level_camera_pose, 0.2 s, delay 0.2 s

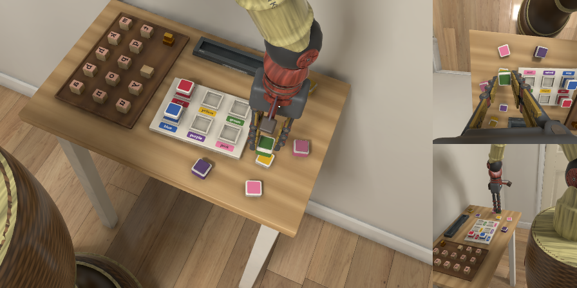R 129 755 445, 0 100 -1, -96 0 28, 32. Base. Camera 849, 3 87 50, 100 -4 0
R532689361500600499404500528032 B500500500

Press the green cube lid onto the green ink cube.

R524689383500600500405500532020
